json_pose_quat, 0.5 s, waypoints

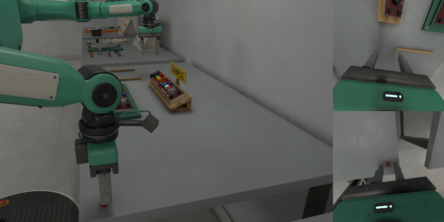R 381 -576 835, -1 0 -100, 0 -100 0, 30. L 677 309 945, 0 1 -100, -100 7 0, 60. Base. Camera 374 -1029 1179, 26 89 -37, 96 -28 0
{"right": {"position": [0.381, -0.576, 0.835], "rotation": [0.000, 1.000, 0.002, -0.005], "gripper": 0.030}, "left": {"position": [0.677, 0.309, 0.945], "rotation": [0.003, -0.683, 0.730, 0.001], "gripper": 0.060}, "base": [0.000, 0.000, 0.000]}

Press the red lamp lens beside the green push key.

{"right": {"position": [0.382, -0.574, 0.833], "rotation": [0.002, 1.000, 0.001, -0.005]}, "left": {"position": [0.677, 0.309, 0.944]}}
